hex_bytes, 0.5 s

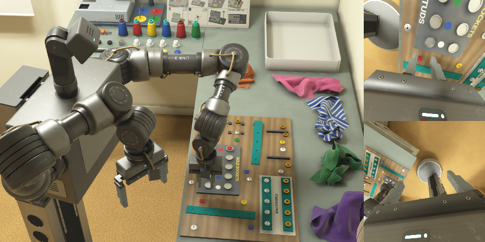R -122 997 877, 0 100 0, -77 0 -64, 110. L 44 1385 1239, 0 100 1, 99 0 -10, 32. Base. Camera 1452, -2 66 75, 100 3 0

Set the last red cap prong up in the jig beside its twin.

8008058048008008000006E67948997FB7ED802B58800800800
